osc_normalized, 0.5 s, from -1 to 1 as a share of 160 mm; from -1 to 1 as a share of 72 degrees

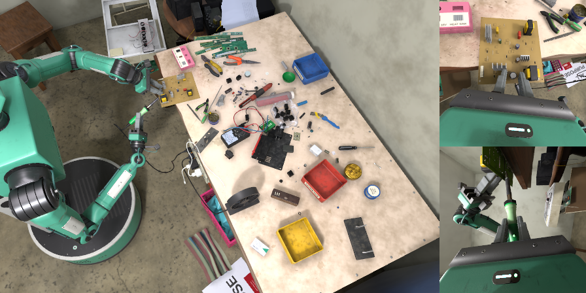R 467 122 686, 43 84 34, 27 24 -93, 21. L 595 164 766, 61 -20 -77, -32 -95 0, 26. Base. Camera 462 -754 1997, 19 39 -90, 91 -42 1

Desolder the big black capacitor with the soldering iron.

[0.000, 0.000, 0.000, 0.000, 0.000, 0.000, 1.00, -0.001, 0.002, -0.004, 0.001, -0.002, 0.000, 0.79, 0.000, 0.000, 0.000]
